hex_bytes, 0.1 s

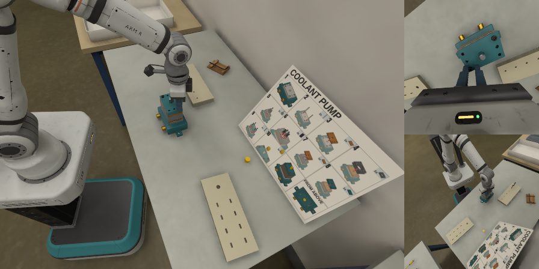R -51 568 512, 1 100 0, -4 0 100, 15. Base. Camera 693, 5 83 56, 100 -5 0

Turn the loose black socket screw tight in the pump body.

808797803800800800E2B800800800
